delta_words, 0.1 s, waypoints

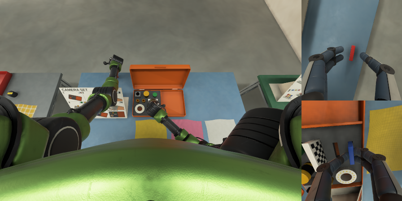R 20 881 255, 1 100 -5, 2 -5 -100, 7, tips 0 -13 145, 12 11 146, -12 11 146. L -334 861 605, -37 93 -6, -16 0 99, 39, tips 0 29 145, 12 -28 147, -12 -28 147. Base. Head 0 69. Camera 953, 0 93 36, 100 0 0

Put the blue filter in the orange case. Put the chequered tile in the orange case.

R down 4 tipaway 0 close 7t500514494i500488495m500487494 L up 1 tipaway 0 close 1t500500500i500500500m500500500 B499500500 E500499
